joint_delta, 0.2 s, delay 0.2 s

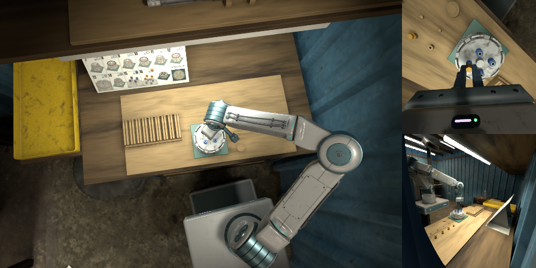R joints 54 58 80 121 -66 67 -157, 479 20 121, 0 -1 -100, -60 80 0, 12. Torso joints 564. Base. Camera 284 122 1128, 18 -5 -98, -23 -97 0

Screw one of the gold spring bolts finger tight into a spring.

R484443450499547441813497 B500500500
